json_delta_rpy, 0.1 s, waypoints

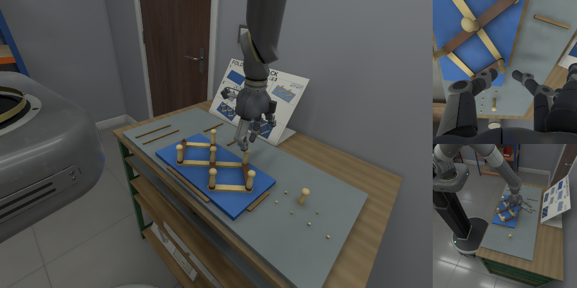R 589 -78 139, 9 -1 -100, 100 3 9, 30, tips 0 -28 176, 30 124 157, 0 26 178, -30 123 159. Base. Camera 67 -306 493, 69 46 -56, 59 -80 6

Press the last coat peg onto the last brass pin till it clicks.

{"arm": {"position": {"x": -8.2, "y": -74.6, "z": -0.3}, "rotation": {"roll": -0.5, "pitch": -0.7, "yaw": -0.1}, "thumb": {"thumb_x": 0.0, "thumb_y": -0.5, "thumb_z": -0.3}, "index": {"index_x": 0.0, "index_y": -0.3, "index_z": 0.9}, "middle": {"middle_x": 0.0, "middle_y": -0.1, "middle_z": 0.1}, "ring": {"ring_x": 0.0, "ring_y": 2.1, "ring_z": -2.1}}}
